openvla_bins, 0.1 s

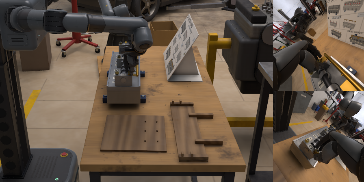R -29 -93 1693, -3 86 51, -34 -49 81, 20, tips 17 29 123, 25 65 125, 6 65 125, -13 40 67. L -27 -280 2063, 1 86 51, -27 49 -83, 20, tips 17 -29 124, 25 -65 125, 6 -65 125, -13 -40 66. Base. Camera 865, 0 -89 -45

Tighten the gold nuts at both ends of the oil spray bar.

128 128 128 128 128 128 54 128 128 128 128 128 128 128 128 128 128 128 128 128 128 128 128 128 128 53 128 128 128 128 128 128 128 128 128 128 128 128 128 128 128
